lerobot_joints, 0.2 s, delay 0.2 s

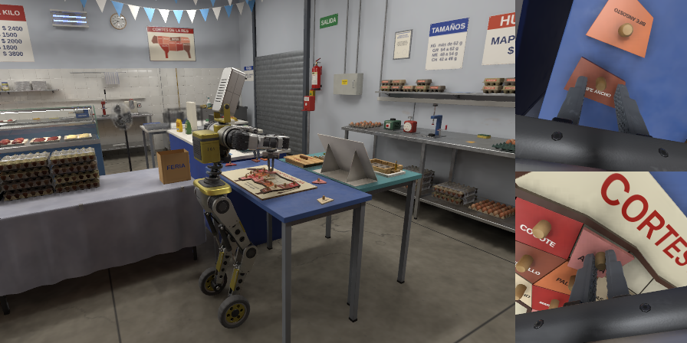R joints 80 -6 -92 70 -96 93 24, 410 79 47, -8 -11 -99, 79 -62 0, 12. L joints 82 59 -93 59 -90 72 10, 527 497 44, 14 3 -99, 17 -99 0, 34. Torso joints 425. Base. Camera -660 -1717 629, 46 85 -27, 88 -48 -2
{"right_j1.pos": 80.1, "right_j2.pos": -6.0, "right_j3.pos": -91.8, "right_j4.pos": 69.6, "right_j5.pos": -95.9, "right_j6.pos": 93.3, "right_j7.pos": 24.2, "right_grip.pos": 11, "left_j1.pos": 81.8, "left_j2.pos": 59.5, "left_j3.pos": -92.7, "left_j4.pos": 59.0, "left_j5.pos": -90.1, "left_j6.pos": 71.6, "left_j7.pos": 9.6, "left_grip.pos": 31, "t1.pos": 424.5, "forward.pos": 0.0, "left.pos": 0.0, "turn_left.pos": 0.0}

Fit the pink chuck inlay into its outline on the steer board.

{"right_j1.pos": 79.2, "right_j2.pos": -6.4, "right_j3.pos": -92.5, "right_j4.pos": 68.6, "right_j5.pos": -96.5, "right_j6.pos": 92.4, "right_j7.pos": 23.8, "right_grip.pos": 0, "left_j1.pos": 79.5, "left_j2.pos": 58.6, "left_j3.pos": -92.8, "left_j4.pos": 57.7, "left_j5.pos": -89.9, "left_j6.pos": 69.3, "left_j7.pos": 9.3, "left_grip.pos": 31, "t1.pos": 424.6, "forward.pos": -0.1, "left.pos": 0.0, "turn_left.pos": 0.0}
